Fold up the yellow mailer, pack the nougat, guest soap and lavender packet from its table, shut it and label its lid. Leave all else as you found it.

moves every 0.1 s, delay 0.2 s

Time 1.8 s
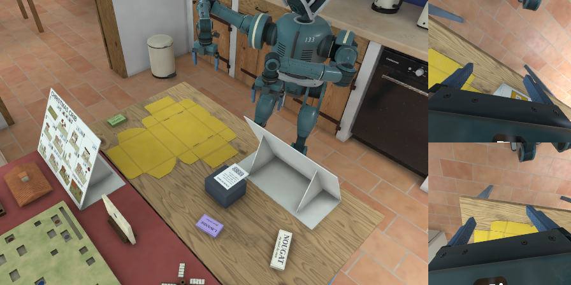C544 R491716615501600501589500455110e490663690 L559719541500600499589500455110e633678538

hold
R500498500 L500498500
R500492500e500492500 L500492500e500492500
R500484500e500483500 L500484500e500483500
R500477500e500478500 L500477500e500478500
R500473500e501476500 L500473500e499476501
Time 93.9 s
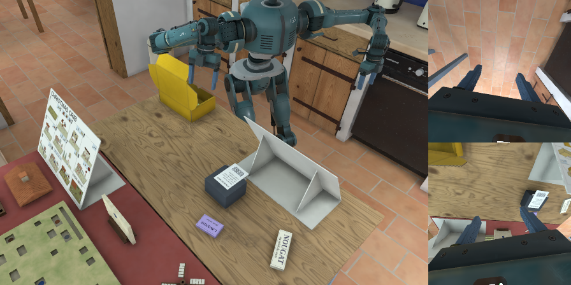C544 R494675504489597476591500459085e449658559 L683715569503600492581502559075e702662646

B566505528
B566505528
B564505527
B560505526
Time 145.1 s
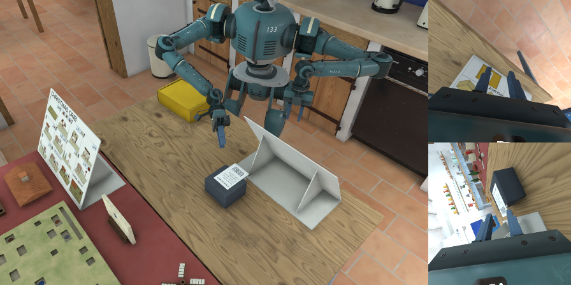C544 R510724478514538409493592538030e449666570 L583715512494598484594500465035e661662530

R516518484484509498500
R515509482491507499500
R513505484497504500500
R511502484499503500500
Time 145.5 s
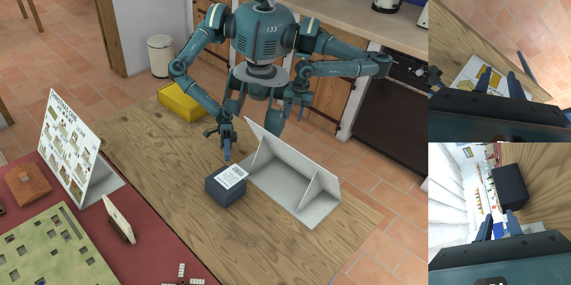C544 R516733472504510401500599510030e460693569 L583715511494598484594500465035e661662530

R510502484
R510502484500502500500
R510501485501502500470
R507500490
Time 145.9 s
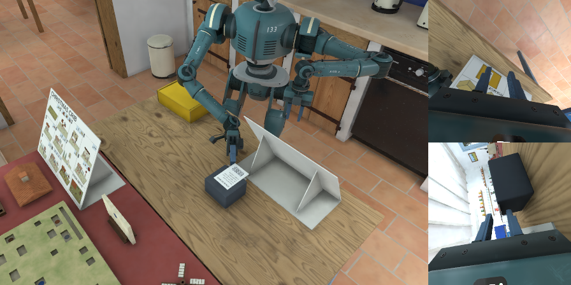C544 R521734464500508400500600508030e470697565 L583715512494598484594500465035e661662530

R502500496500500500500
hold
hold
hold
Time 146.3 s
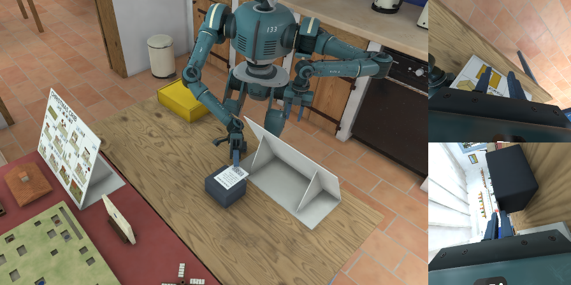C544 R524734461498509400500600509003e476697563 L583715512494598484594500465035e661662530

hold
hold
R499492503
R497482507e485487500
R492475514500499500500
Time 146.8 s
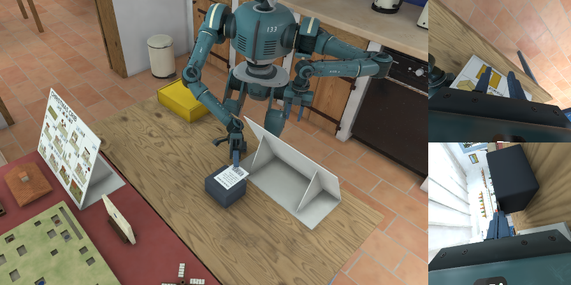C544 R523733461499508400500600508000e475697563 L583715511494598484594500465035e661662530

R487474519500497500500
R485477527500495500500
R485480536500492500500
R486485545499489500500e456485529
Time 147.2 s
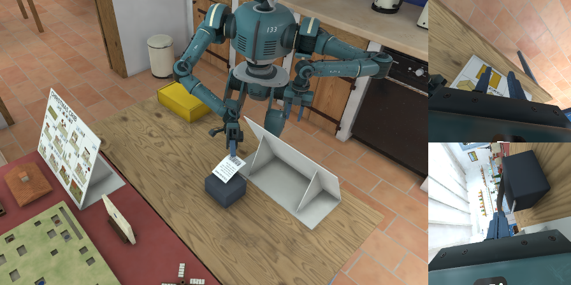C544 R519723470503509400500600509000e462690566 L583715511494598484594500465035e661662530

R486489550499487500500e457484534
R487492552500487500500
R488492553499486500500
R488492554499486500500
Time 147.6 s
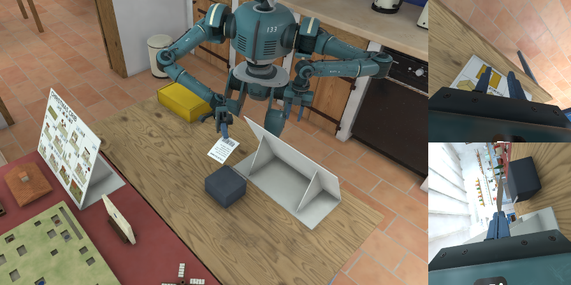C544 R512718491520509402498600509000e443683581 L583715512494598484594500465035e661662530

R487493554500486500500e470487552
R488493550500487501500
R490495543500489501500
R494497526500493500500
